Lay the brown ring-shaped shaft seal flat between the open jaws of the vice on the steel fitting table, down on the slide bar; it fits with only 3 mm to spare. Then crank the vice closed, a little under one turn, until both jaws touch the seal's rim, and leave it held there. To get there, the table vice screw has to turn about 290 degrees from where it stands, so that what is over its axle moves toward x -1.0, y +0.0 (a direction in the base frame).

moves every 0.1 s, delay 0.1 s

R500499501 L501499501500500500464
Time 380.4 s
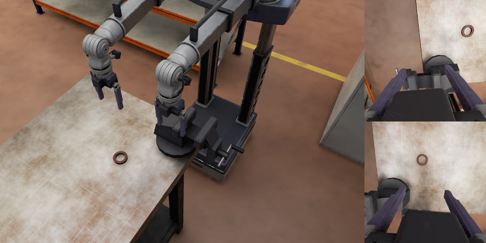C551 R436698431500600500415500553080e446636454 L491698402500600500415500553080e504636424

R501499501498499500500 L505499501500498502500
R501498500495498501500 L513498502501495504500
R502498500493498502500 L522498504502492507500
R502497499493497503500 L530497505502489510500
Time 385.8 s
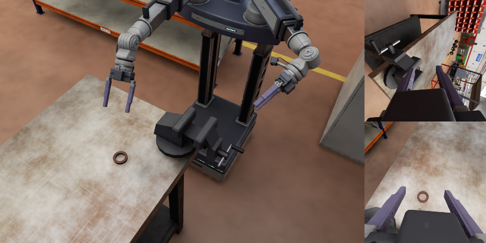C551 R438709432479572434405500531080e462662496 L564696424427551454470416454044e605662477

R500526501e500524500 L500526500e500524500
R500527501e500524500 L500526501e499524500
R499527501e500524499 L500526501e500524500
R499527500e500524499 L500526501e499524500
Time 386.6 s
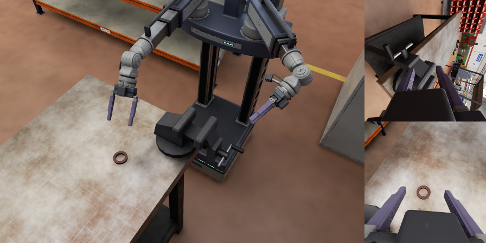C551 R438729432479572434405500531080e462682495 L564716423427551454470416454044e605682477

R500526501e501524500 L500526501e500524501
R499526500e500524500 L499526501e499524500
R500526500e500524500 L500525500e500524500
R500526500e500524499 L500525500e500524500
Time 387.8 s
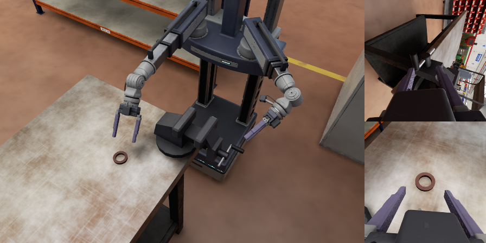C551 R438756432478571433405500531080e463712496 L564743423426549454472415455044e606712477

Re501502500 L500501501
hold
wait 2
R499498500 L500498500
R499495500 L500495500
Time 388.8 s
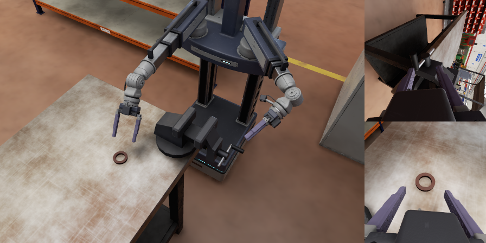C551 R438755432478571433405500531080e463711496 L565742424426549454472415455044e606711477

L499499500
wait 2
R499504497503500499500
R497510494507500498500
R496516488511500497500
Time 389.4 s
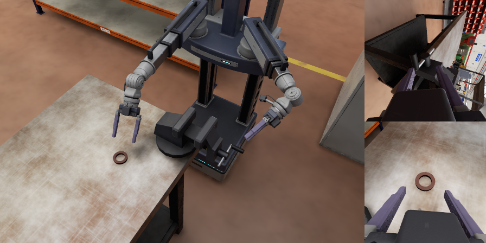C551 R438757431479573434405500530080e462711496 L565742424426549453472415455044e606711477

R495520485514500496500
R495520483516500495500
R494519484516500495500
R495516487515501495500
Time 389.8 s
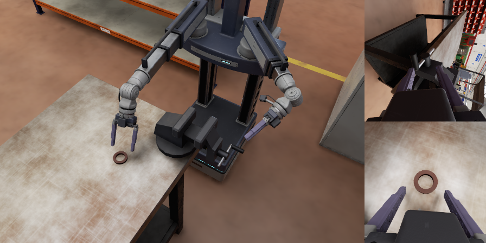C551 R436764425483585450405499530080e458711481 L564742423426549454472415455044e606711477

R496513489513500495500
R497509491511500496500
R497507493509500497500
R498505495507500498500
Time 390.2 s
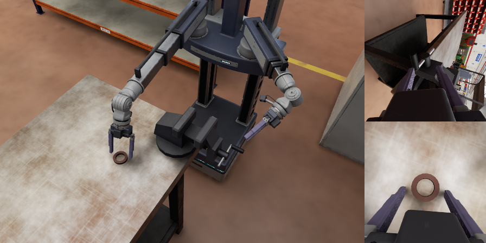C551 R434770420489593465405500531080e452711466 L564742423426549454472415455044e606711477

R498503496506500498500
R499502497
R499501498503500499500
hold
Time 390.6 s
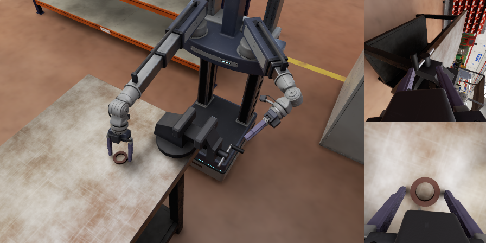C551 R434771419491596472405500531080e450711459 L564742423426549454472415455044e606711477

hold
hold
R500499500500500500476
hold
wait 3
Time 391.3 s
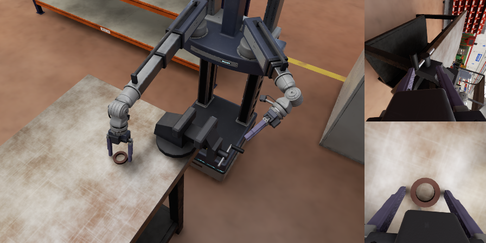C551 R434771418491596474405499531076e450711458 L564742423426549454472415455044e606711477

hold
hold
hold
R500498501499500500500
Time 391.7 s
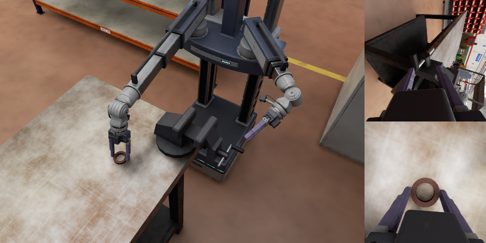C551 R434771418491596473405500531059e450711458 L564742423426549454472415455044e606711477

R500496501496500501500
R500494501493500502500
R500490501489500503500
R500487500486500504500
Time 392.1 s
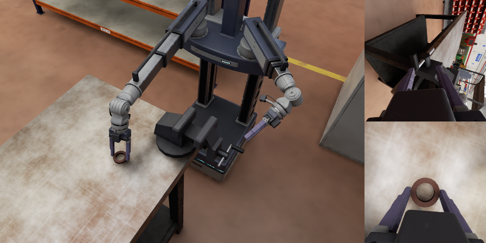C551 R434770418489594467405500531059e451711461 L564742423426549454472415455044e606711477

R499484500485500505497
R500482500485500505500
R500482500486500505500
R500483501488500504500
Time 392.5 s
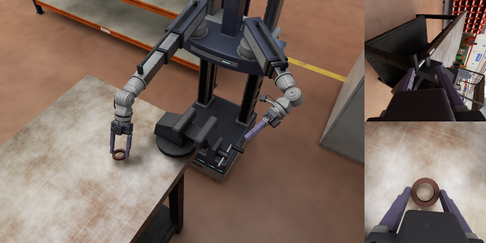C551 R434764418484584449405500531059e454711472 L564742423426549454472415455044e606711477

R499486501491500503500
R499489500493500502500
R499493500496500501500
R500497500
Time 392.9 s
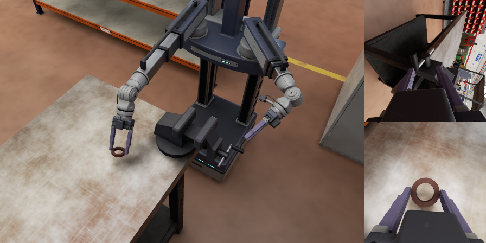C551 R434759418480577439405500531059e457711479 L564742423426549454472415455044e606711477

hold
hold
R500498501 L500498501
R500494501e500495500 L500494501e500495500
R500488501e500489500 L500488501e500489500
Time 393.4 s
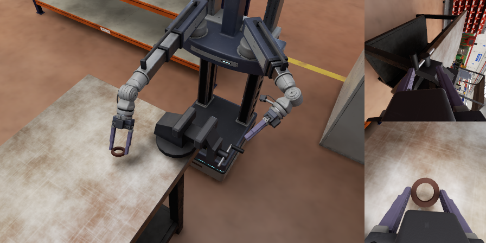C551 R434759418480577439405500531059e457711479 L565742424426549454472415455044e606711477

R499481501e500483500 L500481500e500483500
R499476500e500478501 L500476500e500478500
R500471500e501476502 L500471500e501476501
R500468500e501476504 L500468501e501476502
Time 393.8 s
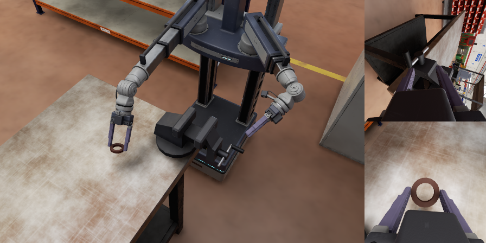C551 R434751418480576439405500531059e457705479 L565734423426549454472415455044e606705477

R500469501e501476504 L499469501e501476502
R500470501e500476503 L499470501e500476501
R500471501e500476501 L499472500e500476501
R500472500e500476500 L500473500e500476500
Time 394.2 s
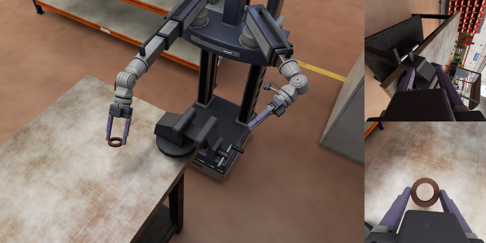C551 R434741418480575437405500531059e457695480 L564723423426547453473414456044e606695477

R500471500e500476501 L500472501e500476501
R499472500e500476501 L500472501e500476501
R499473501e500477501 L500473501e500477501
R500472501e500476501 L500473500e500476500
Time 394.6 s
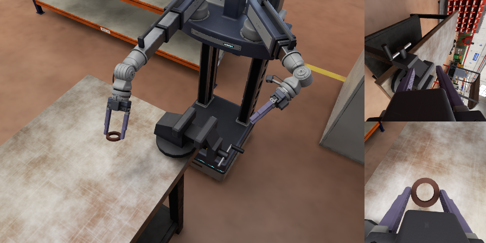C551 R434731418480575437405500531059e457685480 L565713424426548453473414456044e606685478

R500472501e501476501 L499473500e500476500
R500471501e501476501 L499472501e500476501
R500471500e500477501 L500472501e500477501
R500471500e500476501 L500472501e500476501
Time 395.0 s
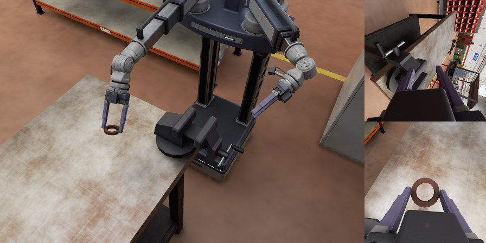C551 R434721418480575437405500531059e457675480 L564704424426548453473415456044e606675477

R500474500e500476499 L500474500e500476500
R499479501e499477497 L499479500e498477499
R499486501e499484498 L499486500e499484499
hold
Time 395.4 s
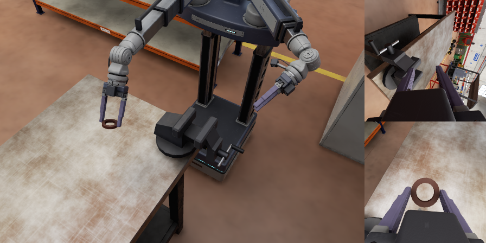C551 R434712418480577439405500531059e457665479 L564695423426549454472415455044e606665477

hold
hold
R508500500501496500500 L500499501
R517501500502492500500
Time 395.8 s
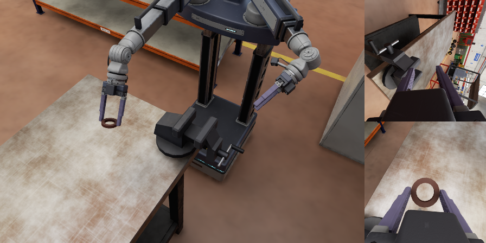C551 R434711418481577439405500530059e457663479 L564694423426549454472415455044e605663477

R528503501503488500500
R535504501504485500500
R540505501504483501500
R541505502504482501500
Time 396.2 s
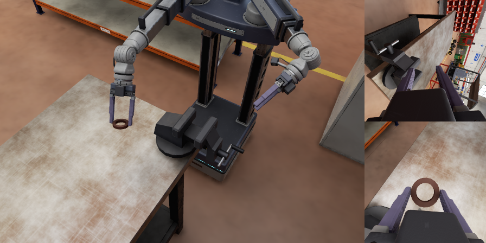C551 R446713418491579440401499513059e460663479 L564694423426549454472415455044e606663477

R542504503504481500500
R542504503504480500500
R541503504503480500500
R541502505503481500500
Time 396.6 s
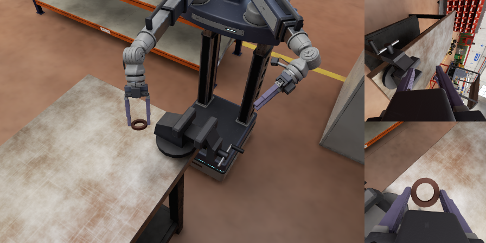C551 R463715419506583444401497486059e467663478 L564694423426549454472415455044e606663477

R541502506502481500500
R540502506502481501500
R540502507502480501500
R539502508502481501500
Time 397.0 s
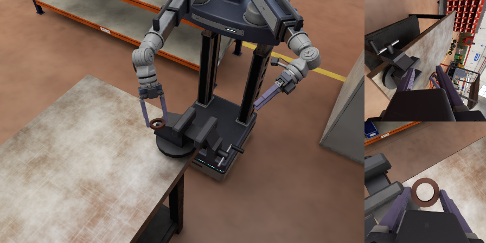C551 R479716421519585450408497460059e474663477 L565694423426549454472415455044e606663477

R539502509502481501500
R538502509502481501500
R537502510503481501500
R536503510504481502500
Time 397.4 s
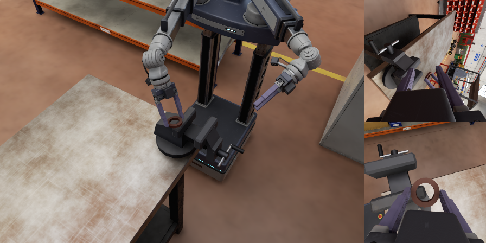C551 R495717425530586459422497437059e482663475 L565694423426549454472415455044e606663477

R533504511504483503500
R529505510505485504500
R524506509505487505500
R519506507506489505500
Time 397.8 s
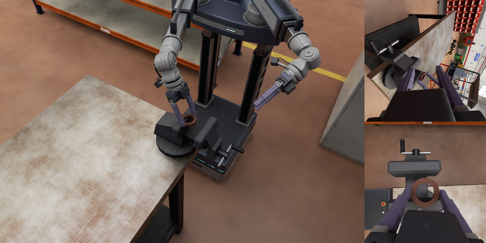C551 R508720429534590472439498421059e490663472 L565694423426549454472415455044e606663477

R514506506506492506500
R508505504505495506500
R504504503504497505500
R501503502503499504500
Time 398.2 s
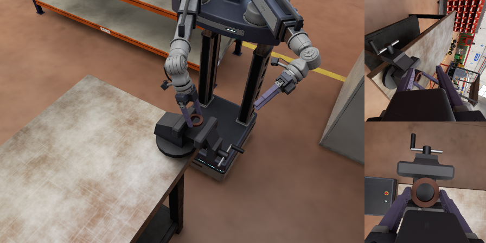C551 R513722431528594482447500415059e498663467 L565694423426549454472415455044e605663477

R501502502503500503500
R500501501502500503500
hold
hold
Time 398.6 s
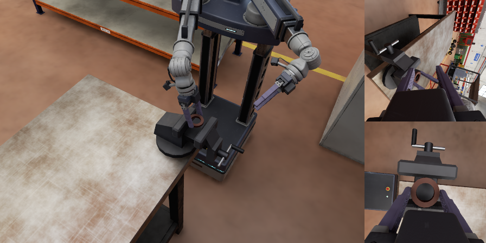C551 R514723431524596485448500415059e501663465 L565694423426549454472415455044e606663477

hold
R499501501 L500501501
R499507501e500509500 L500507501e500509500
R500517501e500516500 L499516501e500516500
R500524500e501523499 L499524500e499523500
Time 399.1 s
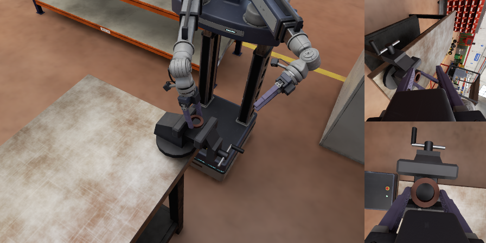C551 R514725431524596485448500415059e501664465 L565696424426549454472415455044e606664477

R500528500e502525499 L499528500e499525499
R499527500e501524499 L500527500e499524500
R499523501e499524501 L499522501e500524501
R499516501e498518502 L499514501e501518501
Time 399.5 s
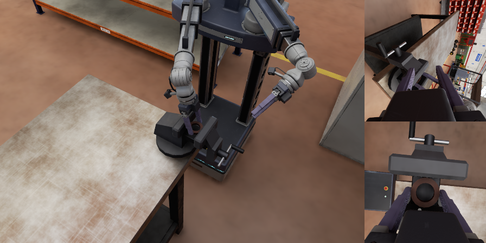C551 R514736431523596486448500415059e502674465 L565707423427550454471416455044e605674477

hold
L500499501
hold
hold
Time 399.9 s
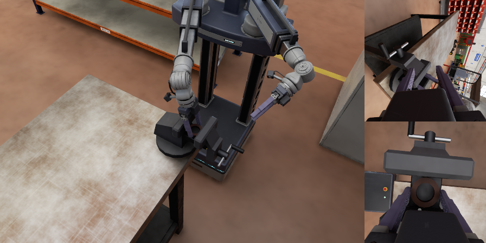C551 R514739431524596485448500415059e501678465 L565709423426549454472415455044e606678477

hold
R500500501 L499500501
R500503501e500504500 L499503501e500504500
R499505501e500506500 L499505501e500506500
R499504500
hold
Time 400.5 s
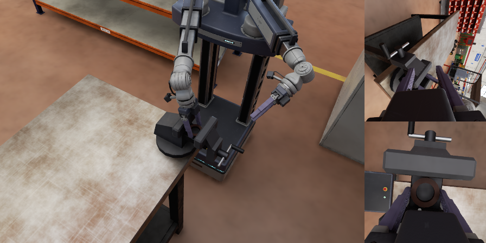C551 R514740431524596485448500415059e501680465 L565711424426549454472415455044e605680477

L500499500
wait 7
R499499500500500500517
hold
hold
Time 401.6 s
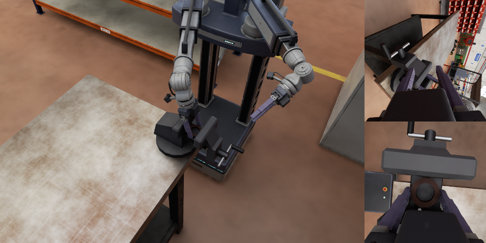C551 R514740431524596485448500415059e501680465 L565711424426549454472415455044e606680477

hold
hold
R500499501
hold
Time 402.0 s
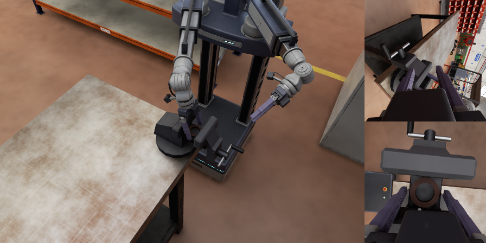C551 R513740431524596485448500415076e501680465 L565711423426549454472415455044e606680477

R500497500499500498500
R501496499497500496500
R501493499496500493500
R502490499494500491500
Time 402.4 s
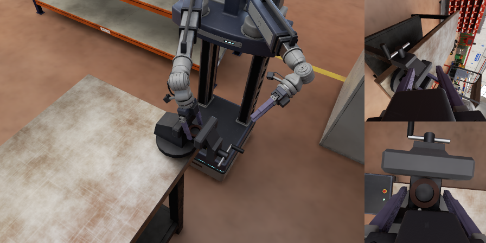C551 R514739431528595483448500415076e500680466 L565711423426549454472415455044e606680477

R502487501493500488500
R504483504491500486500
R508480511491500485500
R512477520490501485500
